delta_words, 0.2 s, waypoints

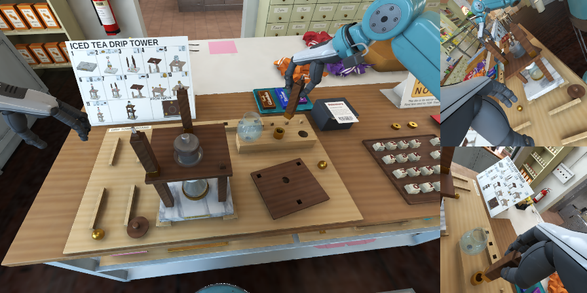R 205 307 441, 0 100 0, -66 0 75, 16, tips 15 31 124, 24 61 126, 6 62 125. L -340 315 278, 0 100 0, -93 0 -36, 66, tips 15 -6 124, 24 -87 125, 6 -87 125. Base. Camera 1318, 0 78 63, 100 0 0

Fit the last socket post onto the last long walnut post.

R left 42 up 26 near 42 ccw 13 close 14t503525491i497486495m499488495 L close 1t500500500i500500500m500500500 B499500500
